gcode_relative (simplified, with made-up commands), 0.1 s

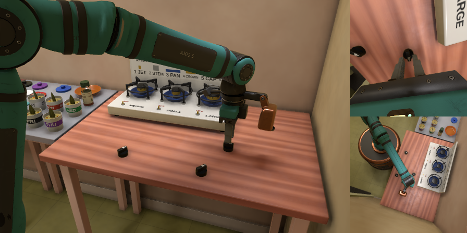R 709 -231 49, 0 0 -100, 96 27 0, 22. Camera 45 -569 522, 67 56 -48, 63 -77 -2

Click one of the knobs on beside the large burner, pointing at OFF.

G91 G1 X-0.3 Y-0.3 Z-1.2
